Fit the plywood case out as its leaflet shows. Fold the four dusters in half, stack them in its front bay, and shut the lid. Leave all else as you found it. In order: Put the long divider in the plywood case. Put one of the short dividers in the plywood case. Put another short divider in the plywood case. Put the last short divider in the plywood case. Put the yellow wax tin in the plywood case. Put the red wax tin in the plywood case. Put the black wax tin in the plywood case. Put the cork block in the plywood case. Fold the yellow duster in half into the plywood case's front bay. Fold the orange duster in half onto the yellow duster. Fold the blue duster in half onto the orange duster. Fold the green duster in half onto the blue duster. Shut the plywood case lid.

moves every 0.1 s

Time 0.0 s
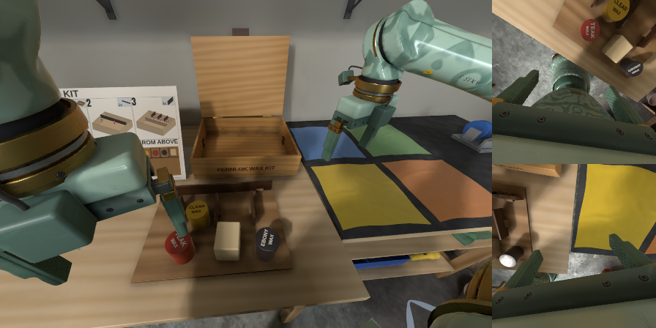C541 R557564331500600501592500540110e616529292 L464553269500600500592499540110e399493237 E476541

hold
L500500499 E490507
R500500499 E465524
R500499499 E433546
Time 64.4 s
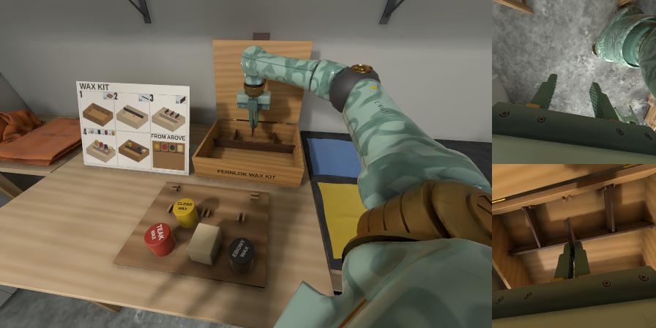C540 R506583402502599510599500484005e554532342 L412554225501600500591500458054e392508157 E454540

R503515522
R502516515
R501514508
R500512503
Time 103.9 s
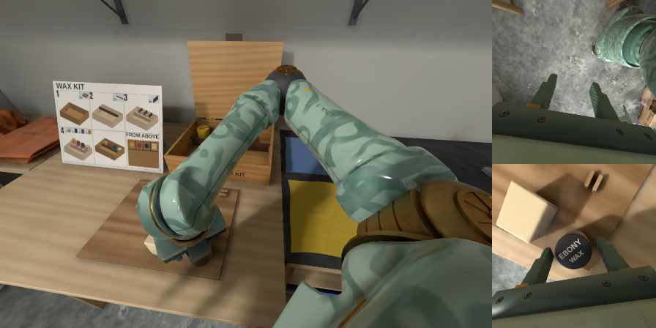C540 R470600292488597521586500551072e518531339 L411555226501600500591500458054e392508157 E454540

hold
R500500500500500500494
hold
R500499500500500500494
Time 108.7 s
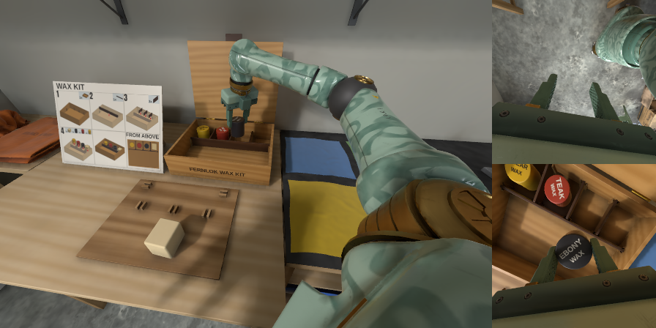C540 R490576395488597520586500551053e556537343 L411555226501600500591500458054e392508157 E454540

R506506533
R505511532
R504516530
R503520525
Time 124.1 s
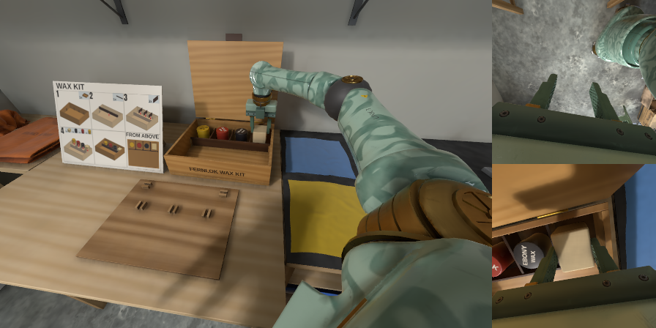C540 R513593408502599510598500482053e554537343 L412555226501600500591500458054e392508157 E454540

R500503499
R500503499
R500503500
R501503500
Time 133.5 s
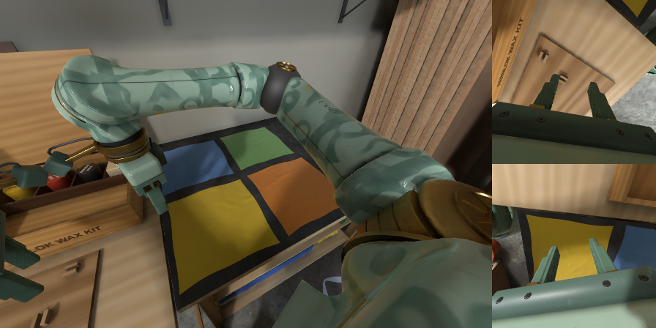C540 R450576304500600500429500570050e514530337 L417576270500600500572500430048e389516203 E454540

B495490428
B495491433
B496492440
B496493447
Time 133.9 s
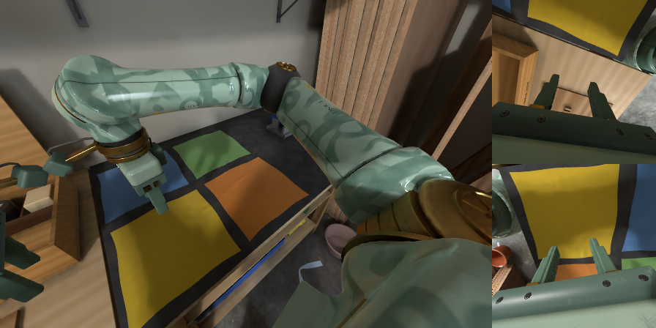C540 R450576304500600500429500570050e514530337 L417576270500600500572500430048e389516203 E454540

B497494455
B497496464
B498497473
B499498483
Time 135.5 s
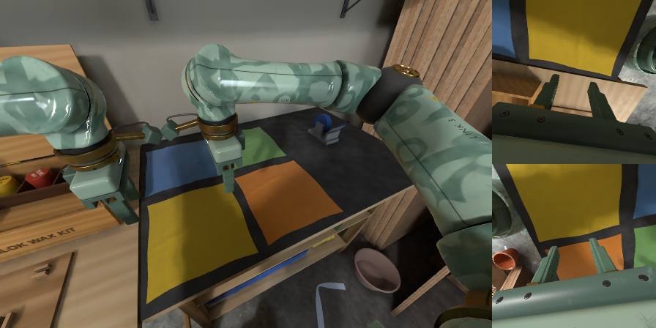C541 R492576318500600500469500595050e564529317 L446575302501600500531500405048e391516256 E481541

E605505
E574503
hold
hold
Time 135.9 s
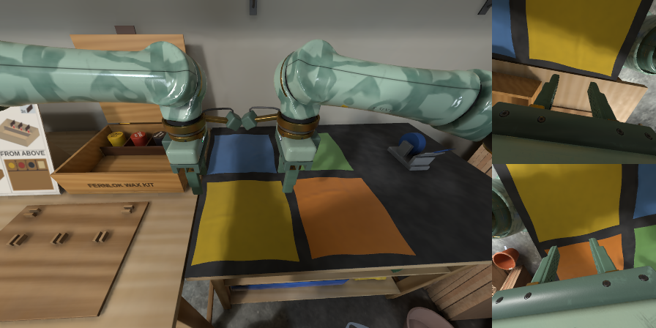C542 R520575315500600500500500600050e589529292 L472575314501600500500500400048e406515287 E499542

hold
hold
hold
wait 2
R500503499 L500503499
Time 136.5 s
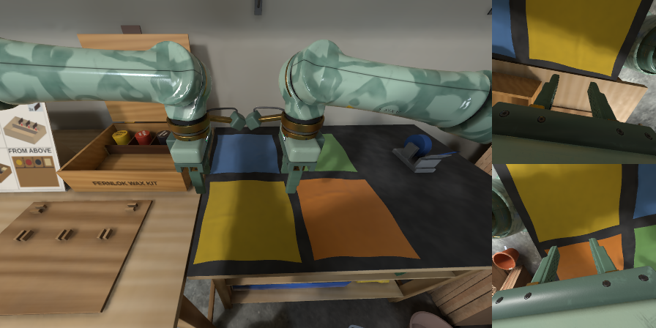C542 R521575315500600500501500600050e590529291 L473575314501600500499500400048e406515288 E500542

R501507500 L500507499
R502514500 L501514500
R503520500500499500500 L502520500
R503525500 L502525499500499500500
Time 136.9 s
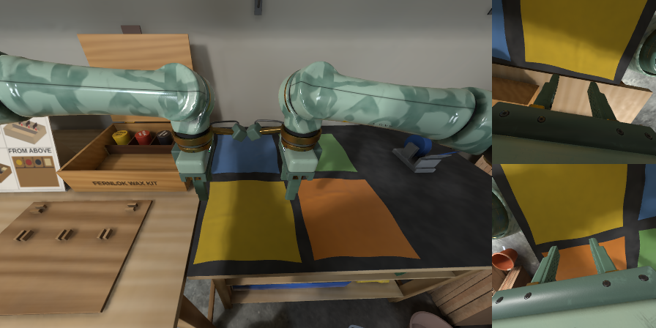C542 R522583315500600500500500600050e591533291 L474583314500600500500500400048e407519290 E500542

R503528500 L502529499
R504530500 L502530500
R504530501500499500500 L502530500
R503530500 L502530499
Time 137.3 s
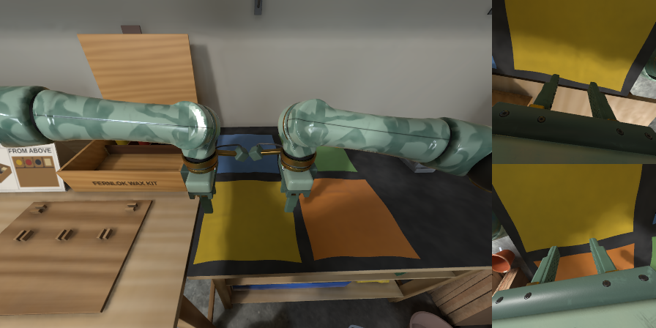C542 R524596316500600500499500600050e592542291 L475596315500600500501500400048e408527293 E500542

R502529500 L502529499500499500500
R501527499 L501527499
R501522500501499501500 L501523499
R501515500 L500516500
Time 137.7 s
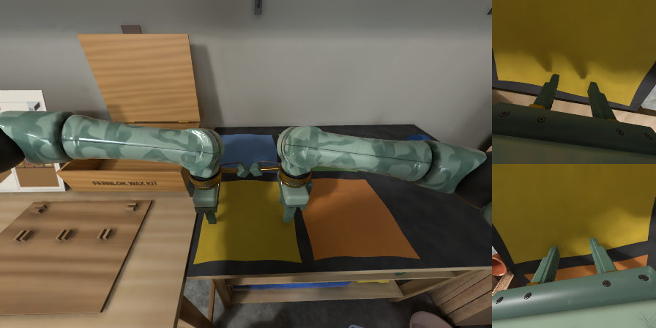C542 R524607316500600500499500600050e593551290 L475608315500600499502499400048e409534294 E500542

R500509499500500500500 L500509500
R500504499
hold
L500499499
hold
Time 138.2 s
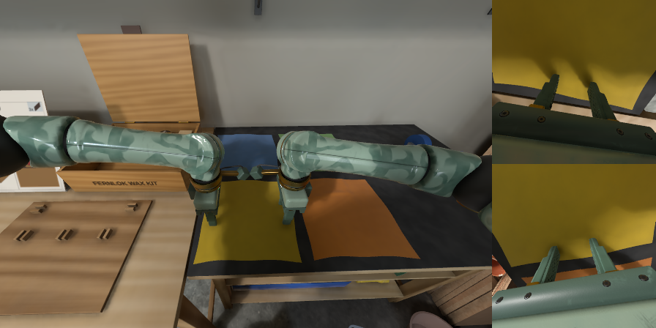C542 R525609316500600500499500600050e593552290 L475609315500600500502500400048e409536295 E500542

hold
R500501499 L500501500
R500502499 L500502500
R500503500 L500502499
R500502500 L500502499
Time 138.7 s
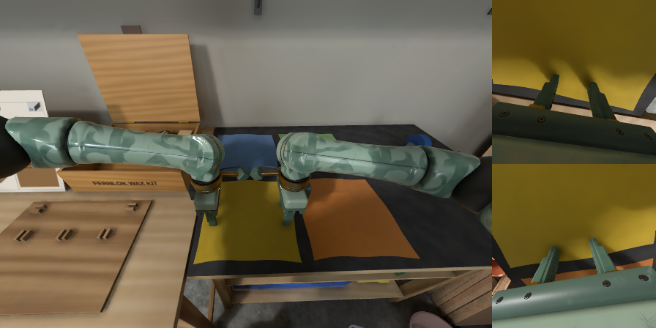C542 R525610316500600500499500600050e593553290 L475610315500600500502500400048e409537295 E500542

R500502499 L500502499
R500502499 L500503499
R500503500
R500503500500500500497
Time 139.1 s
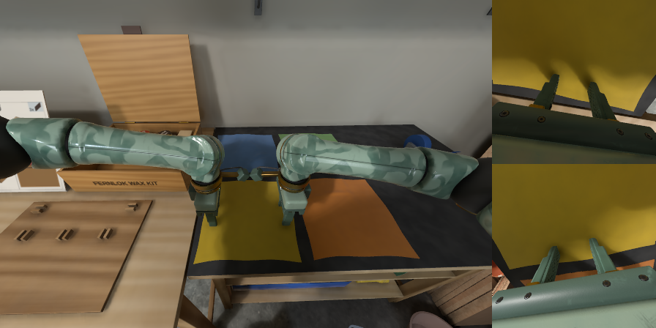C542 R524611316500600500499500600050e593554290 L475610315500600500502500400049e409537295 E500542

R500503500500500500496
R500503500500500500494 L500502499500500500495
hold
hold
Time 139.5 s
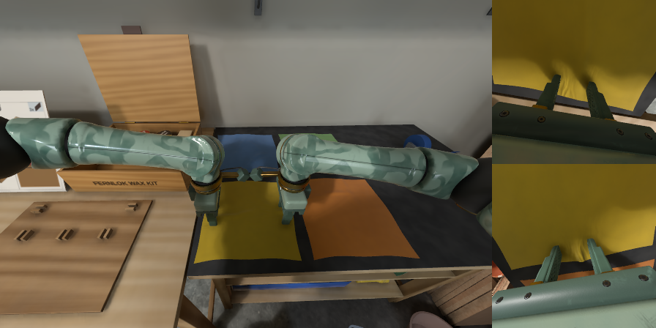C542 R524611316500600500499500600044e593554290 L475610315500600500501500400044e409537295 E500542

R500502500
R500502500500500500494 L500503500500500500494
hold
R500502500500500500494 L500502500500500500493
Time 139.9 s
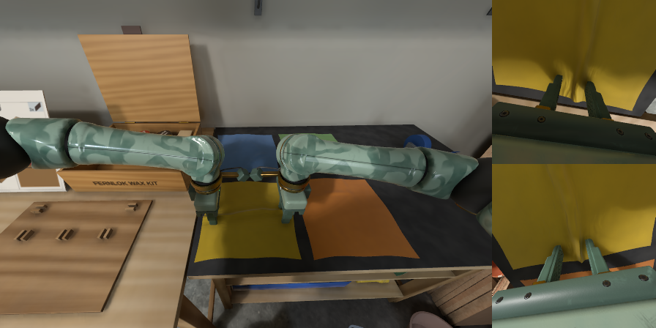C542 R524611316500600500499500600033e593554290 L475610315500600500501500400032e409537295 E500542

hold
R500503500500500500494 L499502500500500500495
hold
R500502500500500500494 L500502500500500500493
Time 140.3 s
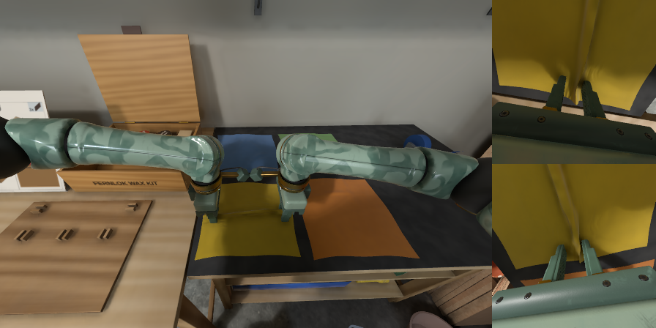C542 R524611316500600500499500600022e593554290 L475610315500600500501500400021e409537295 E500542

hold
R500502500500500500494 L500503500500500500495
hold
R500503500500500500494 L499502500500500500493
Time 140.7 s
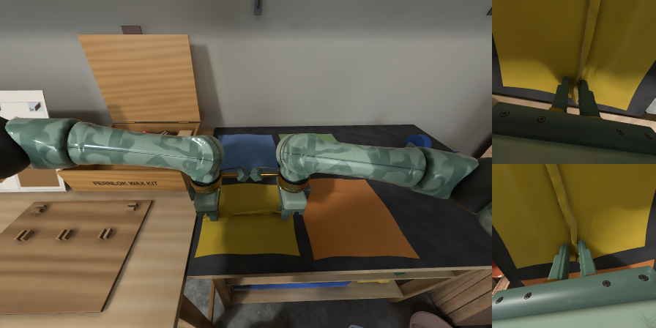C542 R524611316500600500499500600011e593554291 L475610315500600500501500400010e409537295 E500542

hold
R500503500500500500496 L500502500500500501497
R500502500
L500503501500500500495
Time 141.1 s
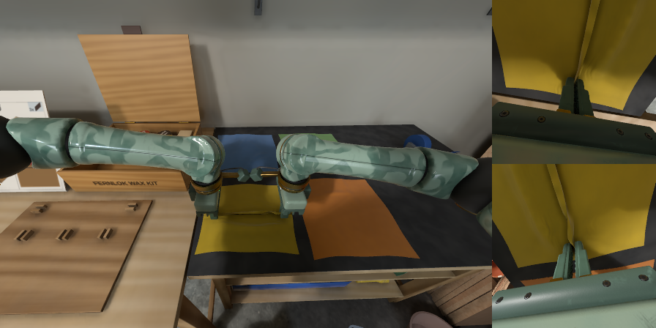C542 R524611316500600500499500600006e593554291 L475610315500600500501500400002e409537295 E500542

hold
R500503500 L499502501
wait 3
L500503501
hold
R501502500
L499502501
R500503500
hold
hold
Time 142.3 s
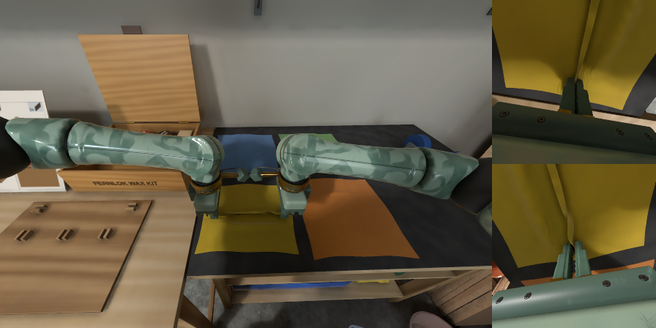C542 R524611316500600501499499600006e593554291 L475610315500600500501500400002e409537295 E500542

L500503501
hold
hold
L500502501
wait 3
R500502500
L499503501
R500503500
L500502501
hold
hold
L500503501
hold
hold
L499502501
hold
hold
R501502500 L500503501
hold
R500503500
L499502501
hold
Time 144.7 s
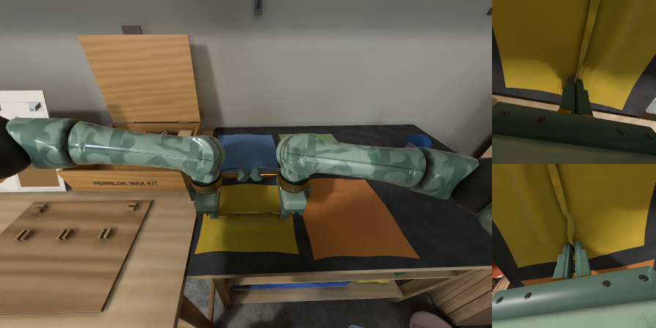C542 R524611316500600501499499600006e593554290 L475610315500600500501500400002e409537295 E500542

hold
hold
L500503501
hold
hold
L500502501
hold
hold
hold
hold
L499503501
hold
hold
L500502501
hold
hold
L500503501
R500502500
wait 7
R500501500
R500502500
hold
hold
hold
R500500500
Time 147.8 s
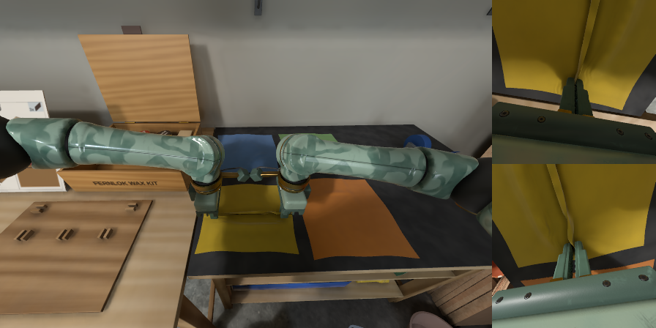C542 R524611316500600501499499600006e593553291 L475610315500600500501500400002e409537295 E500542

hold
hold
hold
R500500500
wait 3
R500501500500500500504
hold
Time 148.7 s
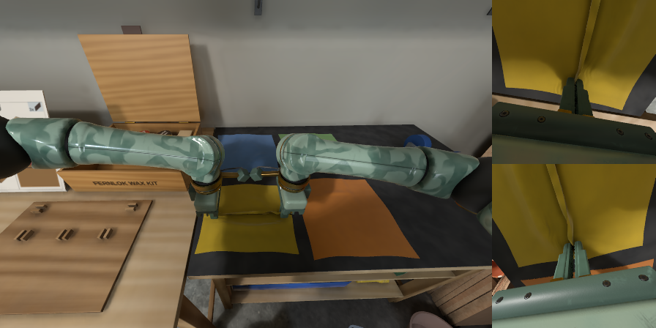C542 R524610316500600501499499600009e593553291 L475610315500600500501500400002e409537295 E500542

R500500500500500500495
hold
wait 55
R501501501
hold
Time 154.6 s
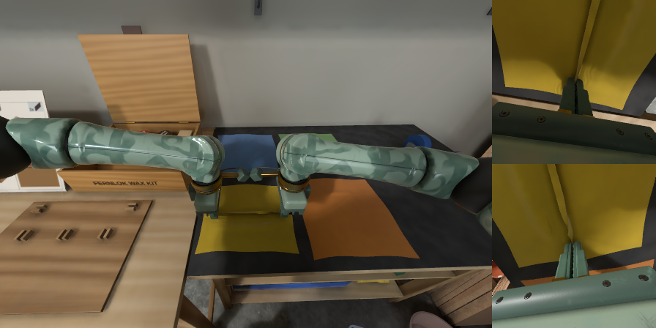C542 R524611316500600501499499600002e593553291 L475610315500600500501500400002e409537295 E500542

hold
L499501501
R501498500 L499498501
R501493500 L500493501
R500488500 L500488500
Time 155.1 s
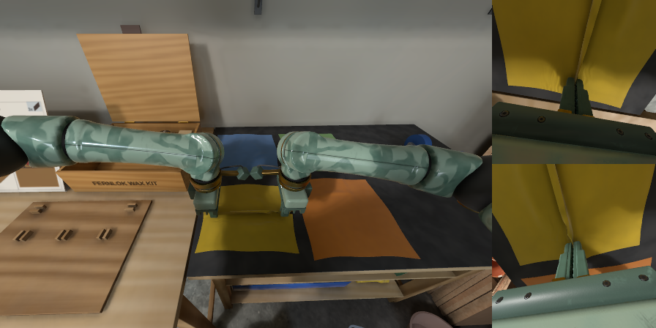C542 R524609316500600501499499600002e593552290 L475608315500600500501500400002e409536294 E500542

R500483499 L500483499
R500480499 L499479500
R500476499 L500476501
R500474499 L500474500
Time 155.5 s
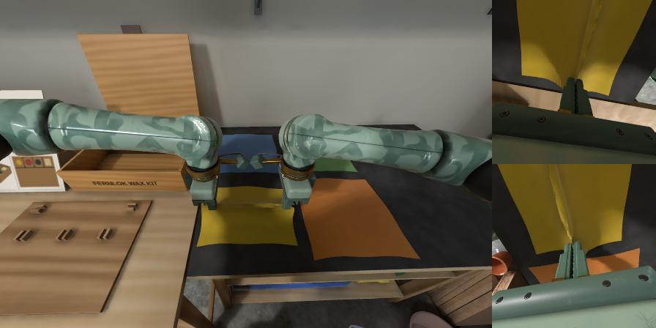C542 R524599316500600501499499600002e593546291 L475599315500600500501500400002e408531293 E500542

R500474499499500499500 L500473500
R500474499 L500473500
R500474500 L500474500
R500474500 L499474501
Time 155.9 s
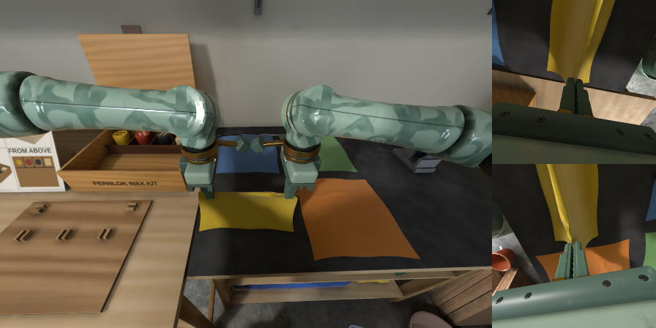C542 R524588316500600500499500600002e593538291 L475587315500600500501500400002e408523292 E500542

R500474501 L500474502
R500474503500501500500 L500474503
R501475506 L500475507
R500476509501500500500 L500477511501501501500
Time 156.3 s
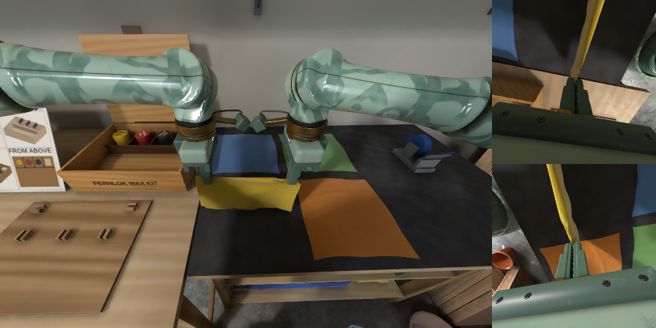C542 R524577318500600500500500600002e592530290 L475576318500600500501500400002e409517290 E500542

R500479515503500500500 L500479515502500501500
R500482519504500500500 L500481519504500500500
R500484521504500500500 L500484522504500500500
R500486523504500500500 L500487523504500500500
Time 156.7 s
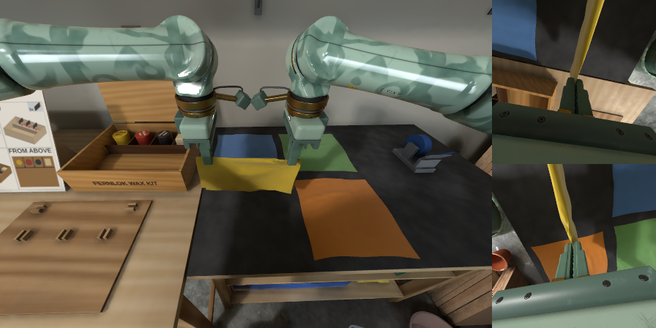C542 R524569326500600505500495600002e589526291 L475568326500600505500505400002e412514290 E500542

R500488524504500500500 L500488524505500500500
R500488524504500500500 L500488524505501500500
R500488524505501500500 L500488524504500500500
R501489523505501500500 L500489524504500500500
